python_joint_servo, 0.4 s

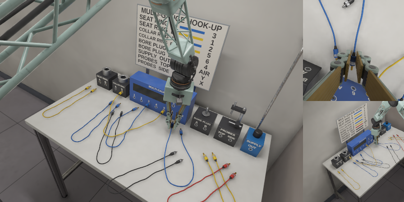R joints 10 57 90 0 33 -28, 882 -151 60, 1 0 -100, -31 95 0, 13. Torso joints 239. Base. Camera 193 -384 754, 70 37 -62, 52 -85 8
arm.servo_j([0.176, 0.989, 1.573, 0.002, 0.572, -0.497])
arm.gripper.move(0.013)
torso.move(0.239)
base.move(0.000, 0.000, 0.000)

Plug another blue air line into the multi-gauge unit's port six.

arm.servo_j([0.133, 0.984, 1.528, -0.005, 0.631, -0.191])
arm.gripper.move(0.000)
